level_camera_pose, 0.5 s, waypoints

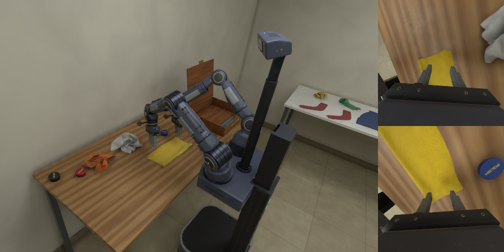R 24 921 1295, 11 99 -13, -48 16 86, 46. L -133 915 1147, 10 93 -36, -51 36 78, 46. Base. Camera 1006, 6 55 83, 99 -11 0
R506730574511599487452516586046 L467729537510593464449536578046 B500500500

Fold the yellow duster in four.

R509727563498600500489499599052 L469724542515595474489528595052
